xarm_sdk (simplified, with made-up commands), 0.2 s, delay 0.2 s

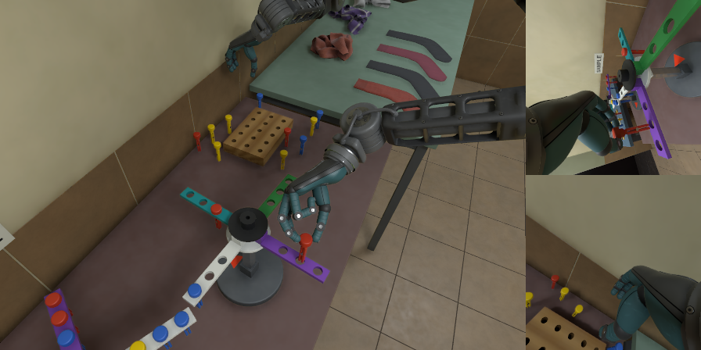R 282 -210 248, 0 0 -100, 57 -82 0, 60, tips 15 9 124, 21 84 125, 4 84 125, -12 85 122. L 446 423 290, 38 72 -57, -89 46 -1, 20, tips 15 -29 125, 23 -64 125, 7 -65 125, -10 -42 58. Base. Camera 669 667 797, -32 -59 -74, -89 46 2
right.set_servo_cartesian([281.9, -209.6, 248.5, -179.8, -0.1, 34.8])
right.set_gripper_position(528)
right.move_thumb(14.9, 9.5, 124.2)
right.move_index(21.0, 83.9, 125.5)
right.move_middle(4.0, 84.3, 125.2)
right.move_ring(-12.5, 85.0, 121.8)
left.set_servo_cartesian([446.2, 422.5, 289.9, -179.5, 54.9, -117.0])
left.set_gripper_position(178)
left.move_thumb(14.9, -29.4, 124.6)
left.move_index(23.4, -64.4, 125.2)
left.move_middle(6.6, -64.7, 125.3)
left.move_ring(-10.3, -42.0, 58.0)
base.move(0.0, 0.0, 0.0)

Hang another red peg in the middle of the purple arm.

right.move_thumb(15.5, 9.1, 124.3)
right.move_index(21.0, 83.8, 125.4)
right.move_middle(4.0, 84.8, 124.9)
right.move_ring(-12.5, 84.8, 121.8)
left.set_servo_cartesian([446.6, 420.2, 284.2, -179.5, 54.4, -117.4])
left.set_gripper_position(41)
left.move_thumb(15.2, -34.8, 123.2)
left.move_index(23.1, -62.6, 124.7)
left.move_middle(6.3, -62.0, 124.1)
left.move_ring(-10.3, -42.0, 58.1)
